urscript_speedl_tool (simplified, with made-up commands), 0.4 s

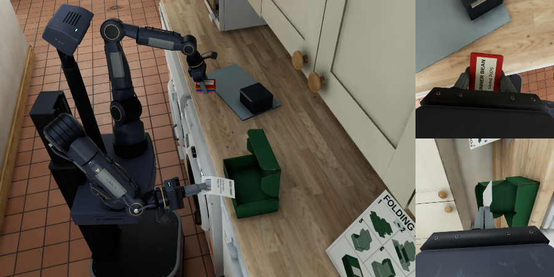R -60 979 783, 96 0 27, 0 100 0, 0. L -55 1031 1408, 28 96 -3, -8 0 -100, 57. Base. Camera 1164, -3 69 72, 100 5 0

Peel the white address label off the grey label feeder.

right: speedl(in_tool([0.000, 0.000, 0.000, 0.00, 0.00, 0.00]), a=5)
right: rq_move(255)
left: speedl(in_tool([0.000, 0.000, 0.000, 0.00, 0.00, 0.00]), a=5)
left: rq_move(135)
set_base([0.008, -0.040, 0.029])
